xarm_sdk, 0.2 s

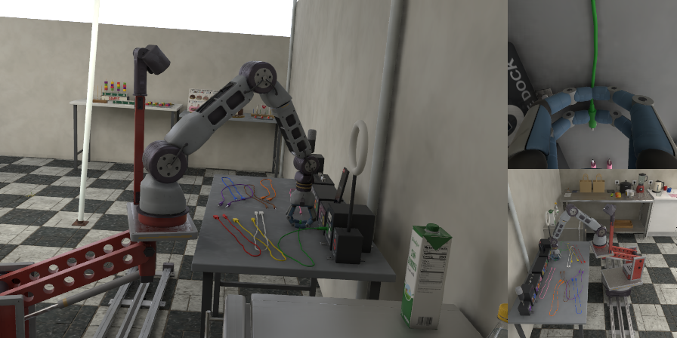R 822 75 799, 1 3 -100, -93 37 0, 0, tips 18 -5 130, 18 6 131, -18 10 129, -18 -11 129. Base. Camera 102 -1637 1420, 28 93 -21, 96 -28 7
arm.set_servo_cartesian([821.9, 75.2, 799.4, 179.8, 1.6, -111.8])
arm.set_gripper_position(0)
arm.move_thumb(18.3, -5.5, 130.3)
arm.move_index(18.4, 5.7, 131.0)
arm.move_middle(-18.4, 9.8, 129.2)
arm.move_ring(-18.4, -11.0, 129.1)
base.move(0.0, 0.0, 0.0)

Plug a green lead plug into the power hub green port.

arm.set_servo_cartesian([819.6, 76.1, 802.9, 179.8, 1.6, -111.8])
arm.move_thumb(18.8, 18.4, 106.9)
arm.move_index(18.4, -30.8, 91.4)
arm.move_middle(-18.4, -25.1, 96.1)
arm.move_ring(-18.4, 23.6, 96.2)
base.move(0.0, 0.1, 0.0)
